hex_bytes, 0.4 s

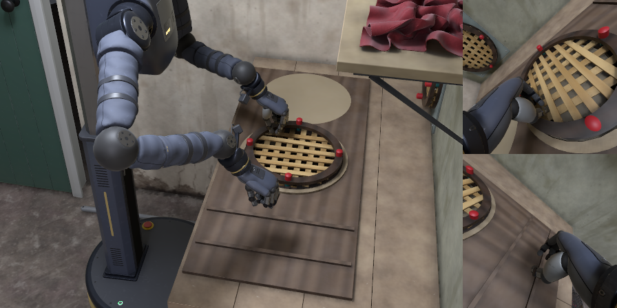R 75 1159 1210, 0 100 0, 98 0 -20, 14, tips 15 26 124, 15 67 126, 6 43 74, -10 40 66, -21 39 60. L 131 1227 1619, 0 100 1, -98 0 19, 0, tips 15 -38 124, 16 -56 125, 6 -44 74, -10 -40 66, -22 -39 59. Base. Camera 1285, 0 63 77, 100 1 0

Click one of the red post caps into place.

800800800800800800DA78008008008008008008008008008008008008008008008017FE82F800800800FE8800800800800800800800800800800800800800800800800800800
